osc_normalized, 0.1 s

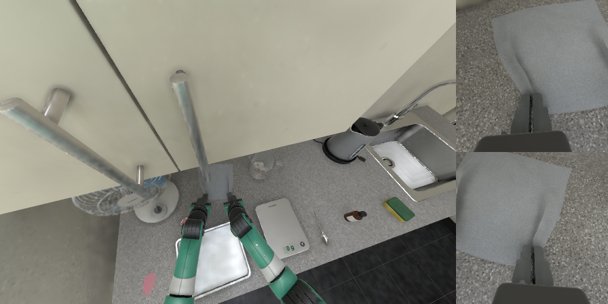R 478 -86 16, 66 -3 -75, -4 -100 0, 2. L 503 28 16, 64 -20 -74, -31 -95 0, 2. Base. Camera 267 -19 760, 51 -15 -85, -27 -96 0

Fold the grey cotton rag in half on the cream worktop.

[-0.051, 0.012, 0.097, 0.001, -0.096, 0.000, 1.00, -0.044, 0.011, 0.098, -0.022, -0.075, 0.000, 1.00, 0.000, 0.000, 0.000]
